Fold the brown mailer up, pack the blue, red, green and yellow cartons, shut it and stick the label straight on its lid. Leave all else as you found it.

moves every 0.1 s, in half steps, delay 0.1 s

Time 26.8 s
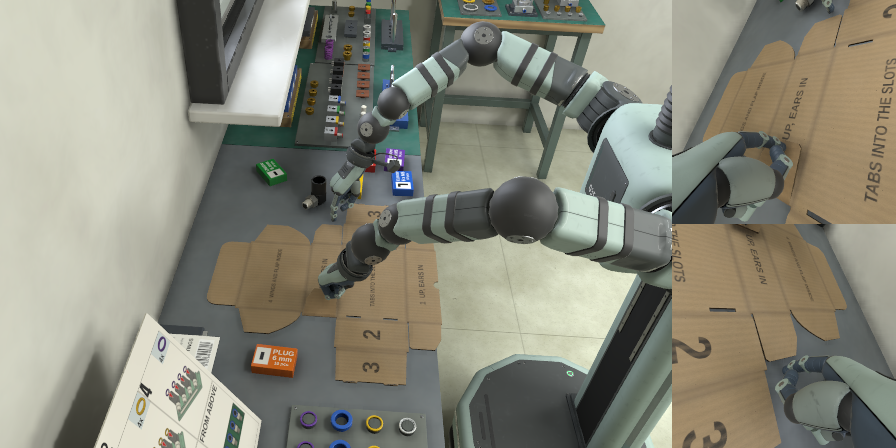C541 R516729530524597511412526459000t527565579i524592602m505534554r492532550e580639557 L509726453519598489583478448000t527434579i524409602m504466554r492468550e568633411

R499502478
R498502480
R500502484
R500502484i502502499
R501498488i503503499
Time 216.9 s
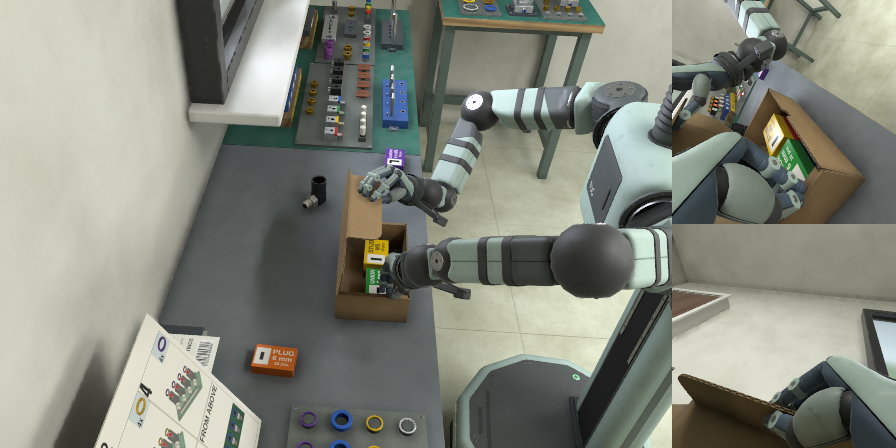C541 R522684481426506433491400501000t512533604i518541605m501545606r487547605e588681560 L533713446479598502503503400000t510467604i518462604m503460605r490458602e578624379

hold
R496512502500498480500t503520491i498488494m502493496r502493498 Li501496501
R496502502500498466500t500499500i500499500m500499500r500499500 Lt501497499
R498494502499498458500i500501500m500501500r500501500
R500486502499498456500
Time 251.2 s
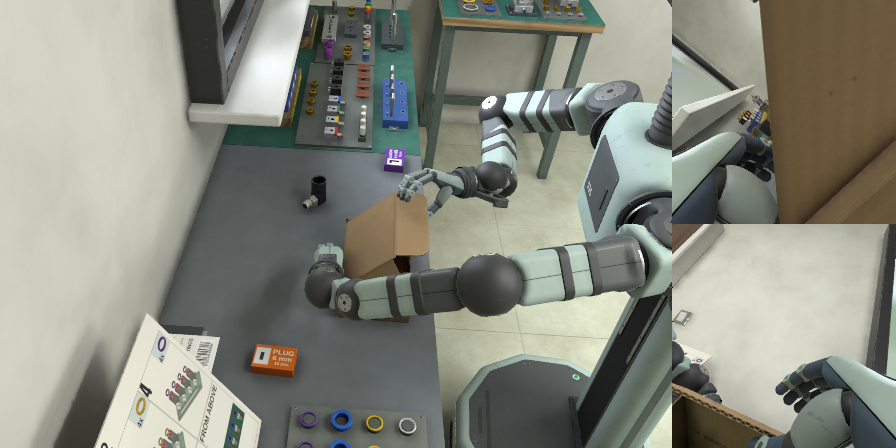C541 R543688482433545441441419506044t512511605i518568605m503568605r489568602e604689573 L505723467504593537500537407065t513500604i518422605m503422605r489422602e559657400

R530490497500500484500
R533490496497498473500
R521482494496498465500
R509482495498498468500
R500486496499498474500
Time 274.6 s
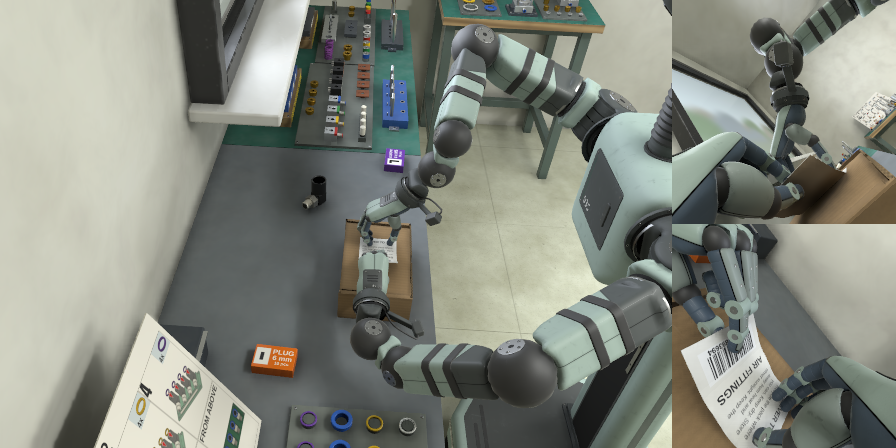C541 R528713484502600499400502508027t512519605i518559605m503559605r490560602e572630534 L526710463507555583502583445000t513462604i514453604m505462553r492464547e569674375

Lt501496499i500504499
Lt500499500i500501500
Rm500502500 Lt500501500i500499500
hold
Lt500501500i500499500
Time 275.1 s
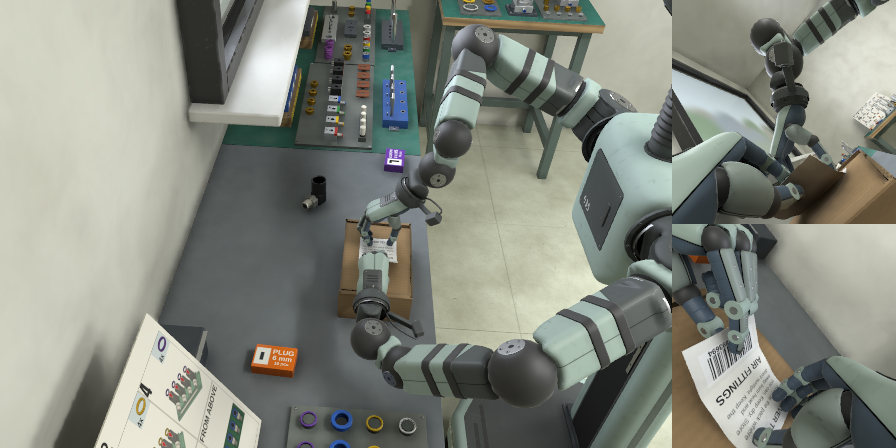C541 R528713484502600499400502508028t512519605i517559605m503559605r490560602e572630534 L526710463508555583502583445000t513463604i514452605m505462553r492464547e569674375

Ri500502501 Lt500502500i500499500
Rm501501501 Lt500504500i499497500
Lt500510500i499494500m500501502r500501502
Rm500500501 Lt500513500m500500504r500501504
Ri501502500 Lt500512500m500501507r500502505
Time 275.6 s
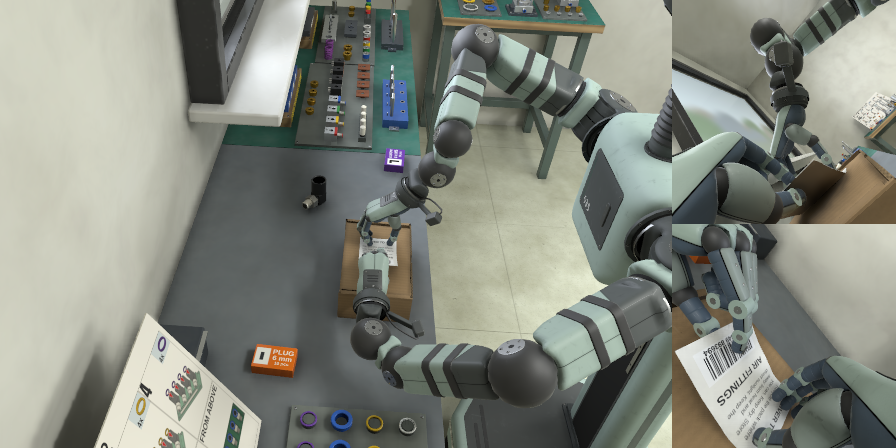C541 R528713484502600499400502508028t512519605i517559605m504560605r490560602e572630534 L526710463508555583502583445001t513469604i513448605m506463553r492465548e569674375

Lt500509500i500500501m500500504r500501505
Ri501503500 L499498488t500506500r500501504
L499498476t500503500i500501500m500500502r500500503
L498496468
L500494466t501500500
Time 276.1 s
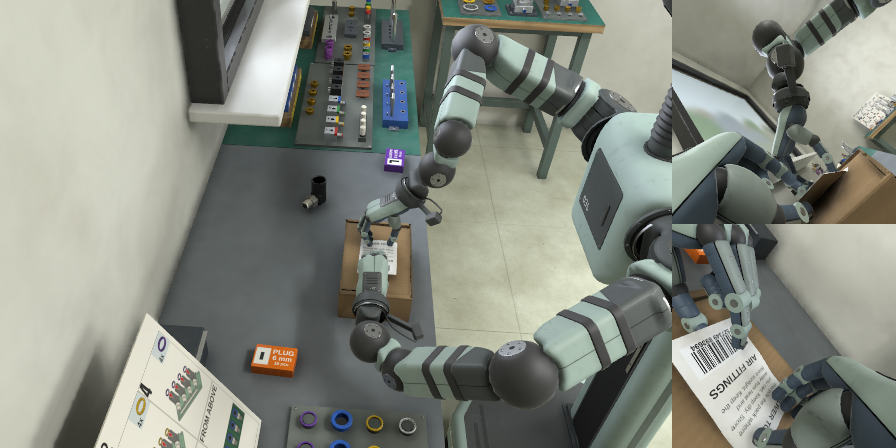C541 R528713484502600499400502508027t512519605i519559605m504558605r490560602e572630534 L526710461508555583502584445012t512480604i513447605m506463559r492466555e569674374

Ri499503501 L499492460t501499500m500500502
Rm500503501 L499488458t500496500
L500478448496498502500
R504508502m500503501 L503466436492494503500t500496500m500500501
L507454420485490504500
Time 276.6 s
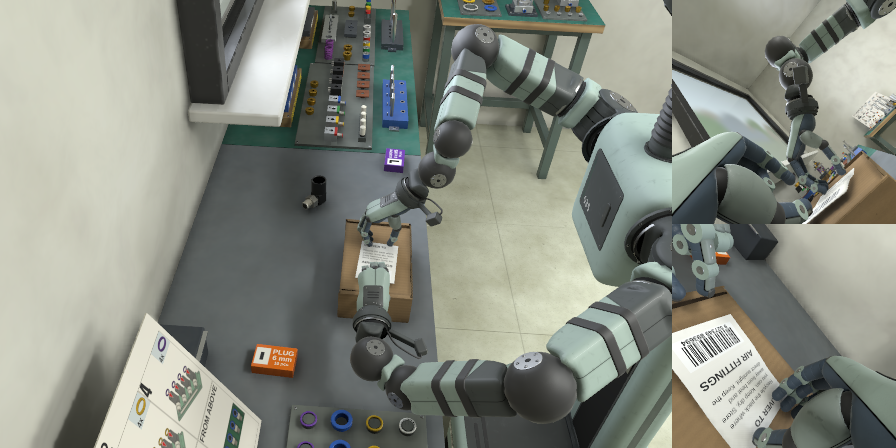C541 R528713484502600499400502508028t512519605i518559605m503559605r490560602e572630534 L525707449506556582502582443009t513477604i513447605m506463561r492466555e572671367

L514446413479486506500
Rm500503501 L516440411477484505500e569414429
L515444419477486505500
Ri499502501m500503501 L510466451486492502500
L504488484
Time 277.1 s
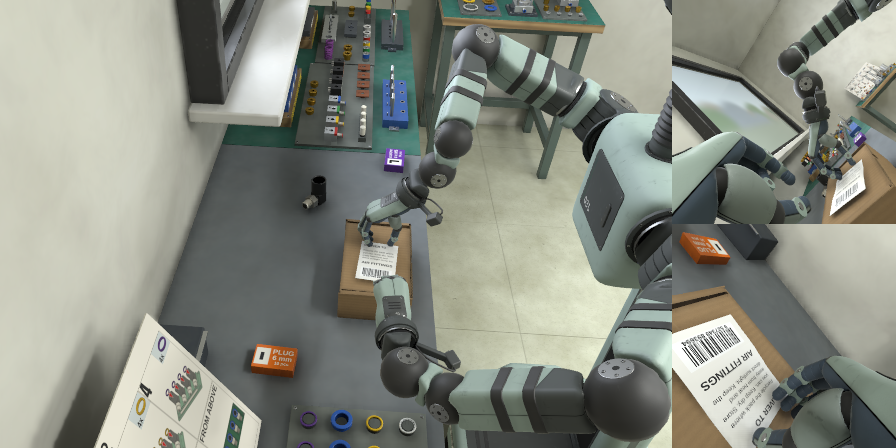C541 R529713484502600499400502508029t512519605i518560605m503560605r490560602e572630534 L528693426493570571507572430007t513475604i513447605m506463562r492466555e587650350

hold
hold
hold
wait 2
L500496504
Ri500503501
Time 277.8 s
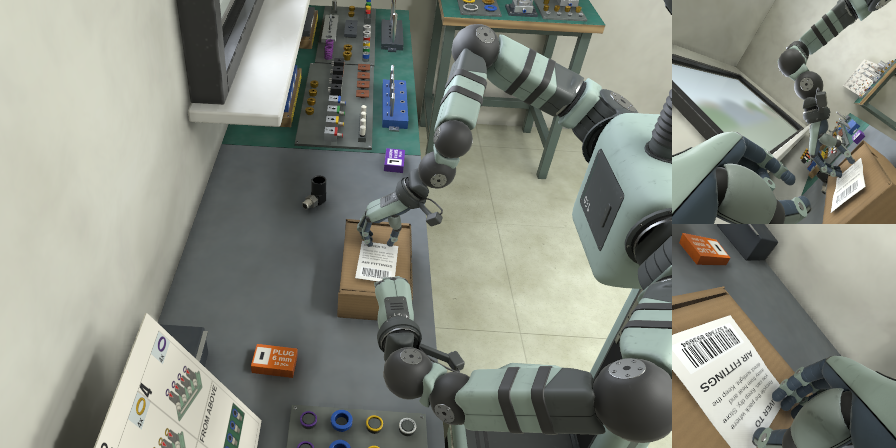C541 R528713484502600499400502508028t512519605i517559606m503560605r490560602e572630534 L528693425493571571507571430007t513475604i513447605m506463562r492466555e589649349

Ri500503500
hold
Ri501503500
R503508494
R503508478 L502500502
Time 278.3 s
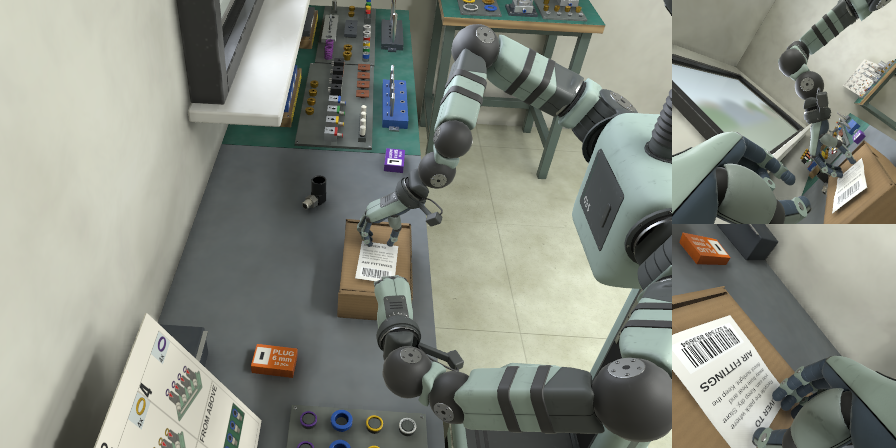C541 R528713484502600499400502508028t512519605i518559605m504560605r490560602e572630534 L528693425493571571507571430007t513475604i513447605m506463562r492466555e589649349

R502506462
R501506456500498496500m500501501
R501506456
R503506458
R503508456i501502501
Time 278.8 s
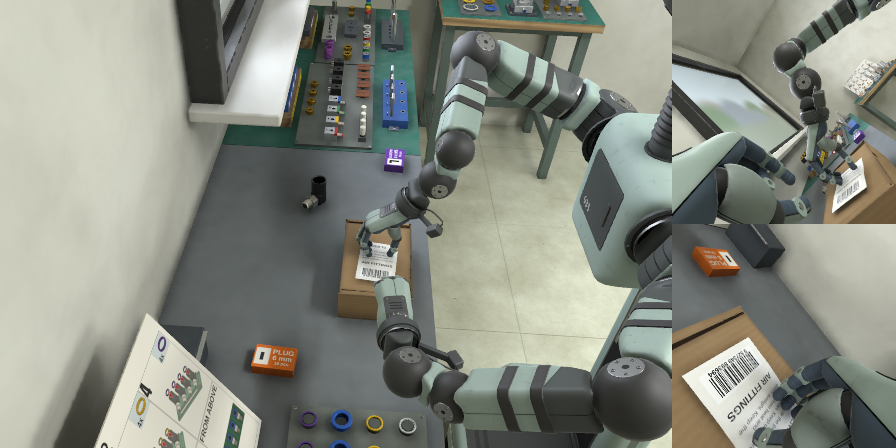C541 R528713475503600500400503508029t512519605i517560605m503561606r490560602e570630526 L528693426493571571507571430007t513475604i513447605m506463562r492466555e589649349

R501506456m500499500
R501504456
R503504456i500501500
R504506466500498500500
R506506485501498506500
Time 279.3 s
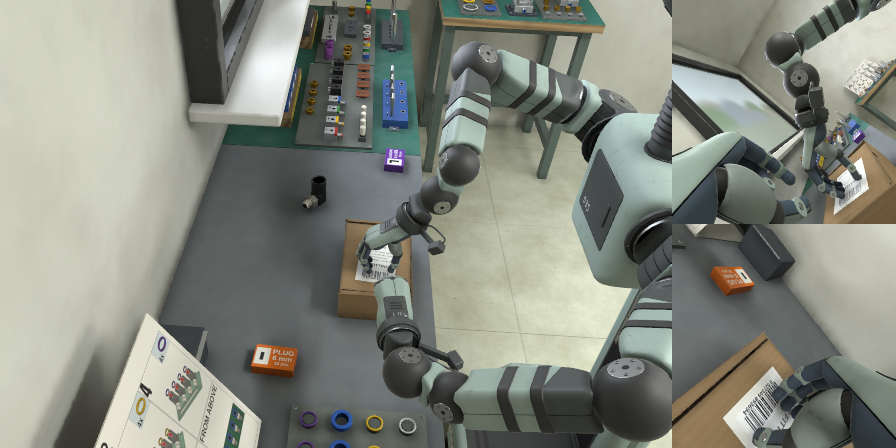C541 R527713464503600500400503508029t512519605i518561606m503559606r490560602e569631515 L528693425493571571507571430007t513475604i513447605m506463562r492466555e589649349

R506506497501500512500i500500501m500501500
R506506499500500516500
R507504511501500512500i501500500
R507506529
R505506545500500502500i500499499
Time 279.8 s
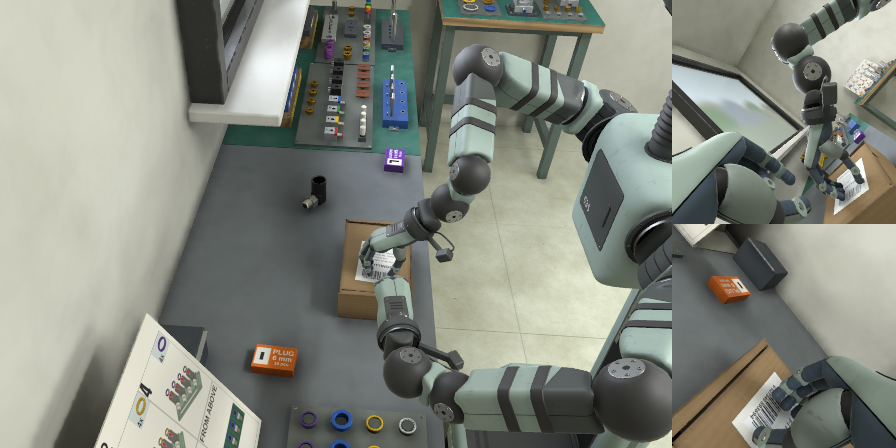C541 R528713463493600501401493507028t514520605i518560606m503560605r490560602e569630512 L528693425493570571507571430007t513475604i513447605m506463562r492466555e589649349

R504504555t497499500
R506504555t496499500
R506506553t495499500
R506506551
R506504551t495498500
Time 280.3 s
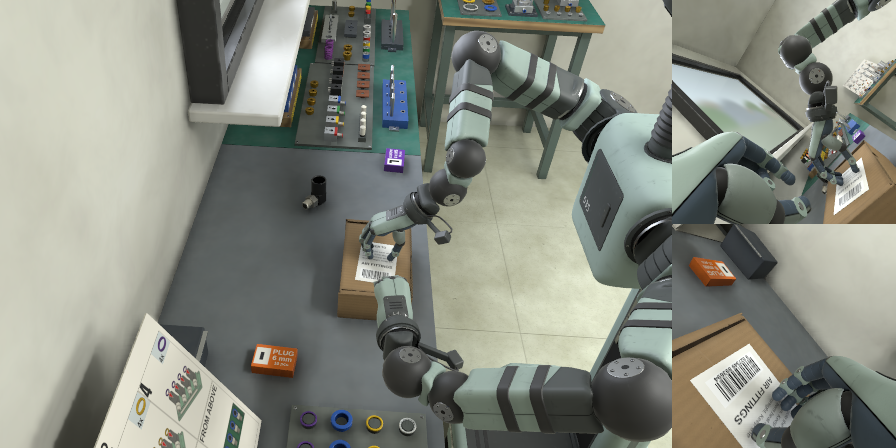C541 R528713476492600500401492508027t515520604i518560605m503560605r490560602e571629523 L528693426493571571507571430007t513475604i513447605m506463562r492466555e589649349

R506506551t495498500
R504506553t495497500
R505506543
R503506525t495497500
R503506510
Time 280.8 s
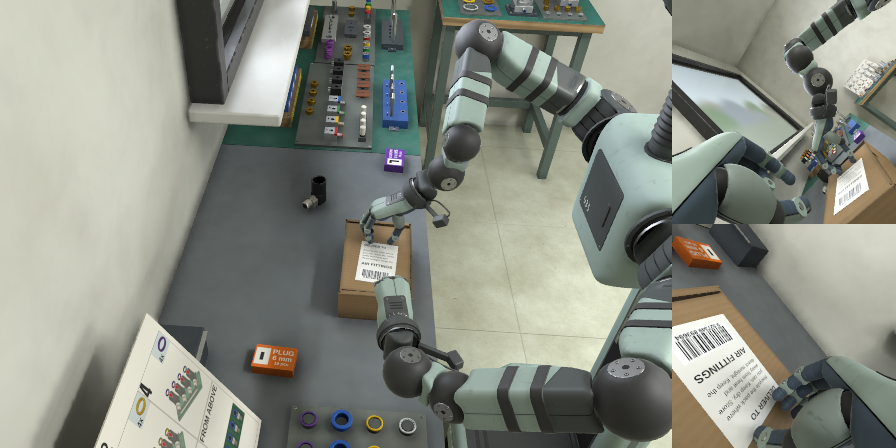C541 R529713486492600500401492508028t513519604i518560605m503560605r490560602e573628534 L528693426493571571507571430007t513475604i513447605m506463562r492466555e589649349

hold
hold
R503478508502500498500t498494500i500504500m500504500r500504500 Lt500505500i500495500
R502452516502500496500t498490500i500508500m500507500r500508500 Lt500508500i500492500
R502436538500500496500t501489500i500511500m500510500r500511500 Lt500511500i500489500
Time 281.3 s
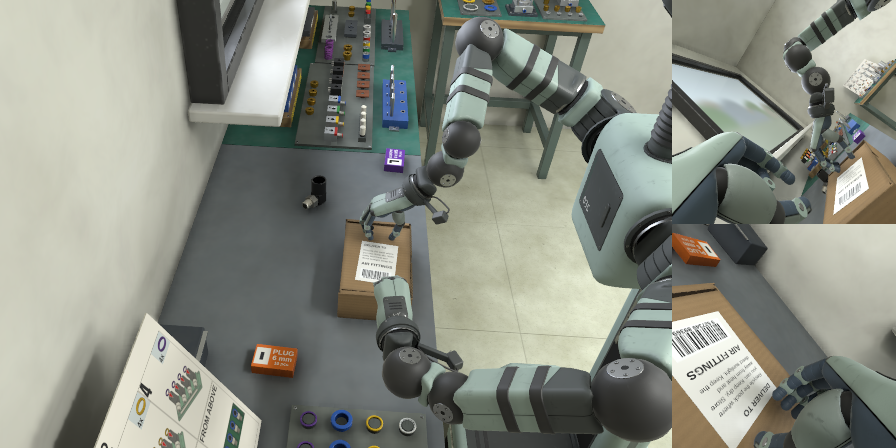C541 R529711488494600501400494508033t510516604i518561605m503562605r489562602e574627535 L528693426494571571507571430010t513477604i513445605m506463562r492466555e589649349

R507438563501500494500t503490500i500511500m500511500r500511500 Lt500512500i500488500
R507444581499500492500t503492500i500509500m500509500r500509500e549486582 Lt500511500i500490500
R506448589499500492500e555496585
R507450593499500492500e559500579
R508454587501500492500
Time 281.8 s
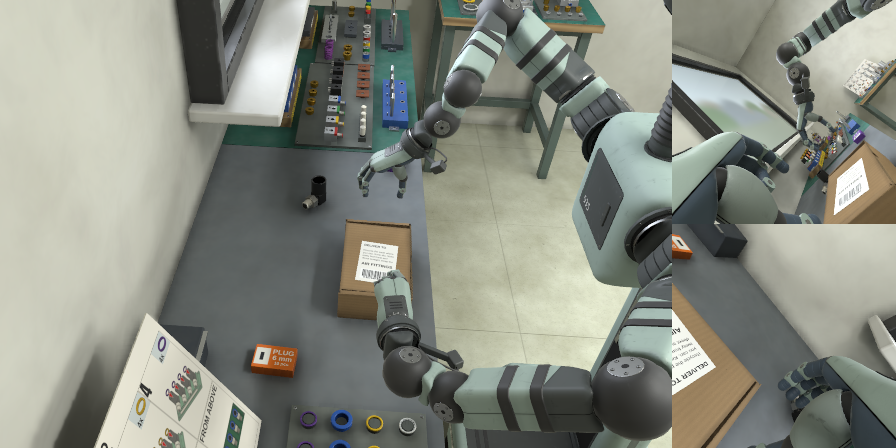C541 R530696506500600500400500507059t512503604i518575605m503575606r489575602e586620552 L528693426493571571507571430032t513491604i513430605m506463562r492466555e589648349

R506470555501500494500
hold
hold
R500500498
hold
